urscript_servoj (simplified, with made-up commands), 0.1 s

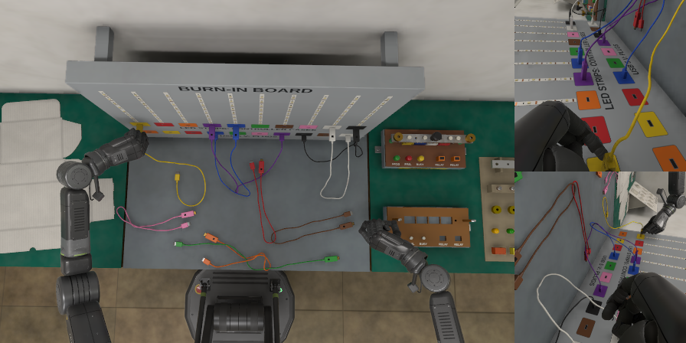R joints -35 71 18 102 132 -37 -142, 410 -422 163, 81 0 -59, 0 100 0, 17, tips 17 25 107, 17 69 108, 7 44 75, -10 40 66, -21 40 59. L joints 41 32 -17 67 82 -61 -110, 644 282 186, 74 -5 -67, -1 100 -8, 5, tips 15 -33 124, 16 -60 125, 7 -45 63, -10 -43 56, -22 -42 51. Torso joints 382. Base. Camera 402 -62 1275, 13 -1 -99, 1 -100 1
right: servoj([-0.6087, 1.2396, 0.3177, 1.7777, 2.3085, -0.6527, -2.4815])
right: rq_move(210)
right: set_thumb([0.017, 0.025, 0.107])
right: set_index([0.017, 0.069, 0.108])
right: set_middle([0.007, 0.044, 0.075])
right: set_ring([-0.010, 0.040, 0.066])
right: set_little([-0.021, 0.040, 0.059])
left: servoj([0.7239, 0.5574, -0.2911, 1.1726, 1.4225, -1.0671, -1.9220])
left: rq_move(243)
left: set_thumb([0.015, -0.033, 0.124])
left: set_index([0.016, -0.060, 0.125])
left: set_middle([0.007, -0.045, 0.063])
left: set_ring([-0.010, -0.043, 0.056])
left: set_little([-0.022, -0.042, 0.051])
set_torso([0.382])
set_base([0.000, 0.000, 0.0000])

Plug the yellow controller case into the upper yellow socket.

right: servoj([-0.6075, 1.2401, 0.3164, 1.7772, 2.3088, -0.6526, -2.4817])
right: rq_move(209)
right: set_thumb([0.017, 0.025, 0.106])
right: set_index([0.018, 0.070, 0.107])
left: servoj([0.7254, 0.5569, -0.2909, 1.1700, 1.4226, -1.0670, -1.9234])
left: rq_move(240)
left: set_thumb([0.015, -0.032, 0.124])
left: set_index([0.016, -0.061, 0.125])
left: set_middle([0.006, -0.045, 0.063])
left: set_ring([-0.010, -0.043, 0.055])
left: set_little([-0.021, -0.041, 0.051])
set_base([0.000, 0.000, -0.0004])
